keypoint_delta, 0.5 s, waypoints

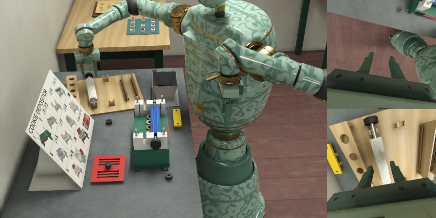R -368 1017 1815, 1 100 -1, 98 0 22, 45. L 178 797 1153, 1 100 0, -2 0 100, 42. Base. Camera 1125, -1 56 83, 100 2 0

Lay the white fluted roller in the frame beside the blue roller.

R499526499484499497513499504 L500500500 B500500500
